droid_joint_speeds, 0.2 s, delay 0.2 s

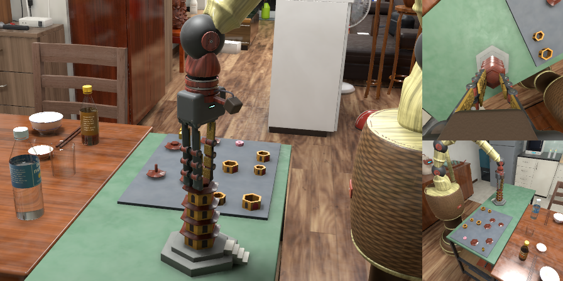R joints -34 21 29 85 0 45 64, 532 338 190, 0 0 -100, -49 -87 0, 33. Torso joints 227. Base. Camera 337 1301 649, 17 -92 -37, -98 -19 2

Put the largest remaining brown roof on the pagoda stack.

[0.00, 0.01, 0.00, -0.01, 0.00, -0.01, 0.00, 0.63, 0.000, 0.000, 0.000, 0.00]
